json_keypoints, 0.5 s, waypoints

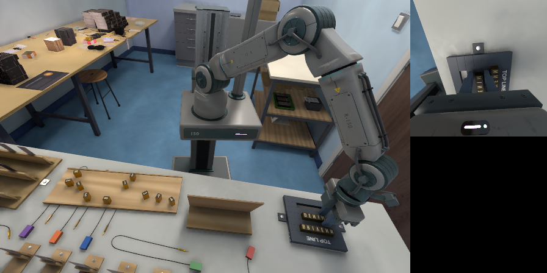R 543 317 835, 0 0 -100, 98 -21 0, 25. Base. Camera 793 -91 1381, -74 8 -66, 6 100 6
{"arm": {"points": [543.4, 316.6, 955.3, 521.2, 321.5, 835.3, 565.4, 312.2, 835.3]}, "base": [0.0, 0.0, 0.000]}

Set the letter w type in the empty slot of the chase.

{"arm": {"points": [540.0, 310.2, 971.8, 518.1, 315.1, 851.7, 562.4, 305.7, 851.8]}}
